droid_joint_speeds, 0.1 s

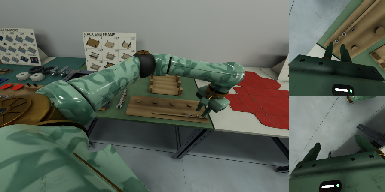R joints 41 122 -22 122 148 -99 47, 341 -457 208, 0 -1 -100, 0 100 -1, 110. L joints 101 12 -91 76 122 -106 74, 570 32 56, 0 0 -100, 40 92 0, 24. Torso joints 218. Base. Head 42 46. Camera 180 54 447, 51 47 -72, 67 -74 0

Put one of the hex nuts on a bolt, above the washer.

[0.00, 0.00, 0.00, 0.00, 0.00, 0.00, 0.00, 0.00, -0.06, -0.01, -0.01, -0.02, -0.08, 0.05, -0.03, 0.78, 0.000, 0.000, 0.000, 0.00, 0.00, 0.00]
